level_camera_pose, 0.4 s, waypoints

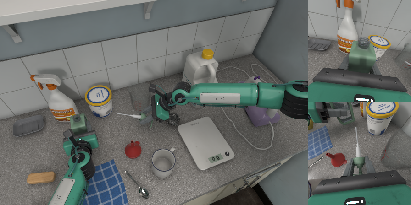R -27 725 499, -70 71 -5, -7 0 100, 33. L -270 706 439, -29 31 90, 95 -1 31, 51. Camera 1717, 2 78 63, 100 -3 0
R493681375430571495493500600033 L432677360471531590595499531051

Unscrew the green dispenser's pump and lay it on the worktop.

R493681374430571495493500600023 L420685352467531589594499535041
